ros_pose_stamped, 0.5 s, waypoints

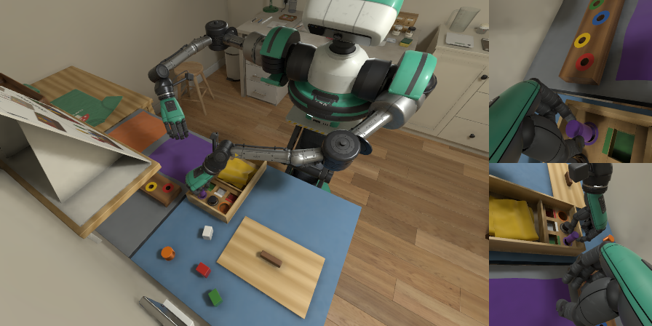R 379 -439 949, 0 -1 -100, 56 83 -1, 21, tips 15 29 125, 21 65 126, 4 65 125, -13 65 122, -28 67 110. L 510 -270 847, 0 -1 -100, -70 71 0, 9, tips 15 -29 124, 15 -62 125, 6 -45 63, -10 -43 56, -22 -41 51. Base. Camera 794 120 1534, -53 -35 -77, -52 85 -3
right_pose: {position: {x: 0.3786, y: -0.4392, z: 0.9489}, orientation: {x: 0.292, y: 0.956, z: -0.007, w: 0.002}}
right_gripper: {position: 0.0214}
right_thumb: {thumb_x: 0.0148, thumb_y: 0.0287, thumb_z: 0.1246}
right_index: {index_x: 0.0209, index_y: 0.0653, index_z: 0.1259}
right_middle: {middle_x: 0.0039, middle_y: 0.0650, middle_z: 0.1252}
right_ring: {ring_x: -0.0126, ring_y: 0.0653, ring_z: 0.1219}
right_little: {little_x: -0.0278, little_y: 0.0675, little_z: 0.1096}
left_pose: {position: {x: 0.5099, y: -0.2702, z: 0.8472}, orientation: {x: 0.378, y: -0.926, z: 0.002, w: 0.001}}
left_gripper: {position: 0.0092}
left_thumb: {thumb_x: 0.0150, thumb_y: -0.0295, thumb_z: 0.1241}
left_index: {index_x: 0.0152, index_y: -0.0624, index_z: 0.1254}
left_middle: {middle_x: 0.0064, middle_y: -0.0449, middle_z: 0.0628}
left_ring: {ring_x: -0.0101, ring_y: -0.0433, ring_z: 0.0557}
left_little: {little_x: -0.0218, little_y: -0.0414, little_z: 0.0508}
base: {forward: 0.0000, left: 0.0000, turn_left: 0.000}

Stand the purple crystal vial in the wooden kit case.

right_pose: {position: {x: 0.3786, y: -0.4391, z: 0.9489}, orientation: {x: 0.292, y: 0.956, z: -0.007, w: 0.002}}
right_gripper: {position: 0.0213}
right_thumb: {thumb_x: 0.0149, thumb_y: 0.0281, thumb_z: 0.1245}
right_index: {index_x: 0.0210, index_y: 0.0652, index_z: 0.1259}
right_middle: {middle_x: 0.0039, middle_y: 0.0646, middle_z: 0.1254}
right_ring: {ring_x: -0.0126, ring_y: 0.0646, ring_z: 0.1219}
right_little: {little_x: -0.0278, little_y: 0.0676, little_z: 0.1096}
left_pose: {position: {x: 0.5105, y: -0.2712, z: 0.8424}, orientation: {x: 0.378, y: -0.926, z: 0.005, w: -0.004}}
left_gripper: {position: 0.0000}
left_thumb: {thumb_x: 0.0169, thumb_y: -0.0461, thumb_z: 0.1187}
left_index: {index_x: 0.0179, index_y: -0.0453, index_z: 0.1194}
left_middle: {middle_x: 0.0064, middle_y: -0.0450, middle_z: 0.0627}
left_ring: {ring_x: -0.0102, ring_y: -0.0436, ring_z: 0.0554}
left_little: {little_x: -0.0210, little_y: -0.0405, little_z: 0.0517}
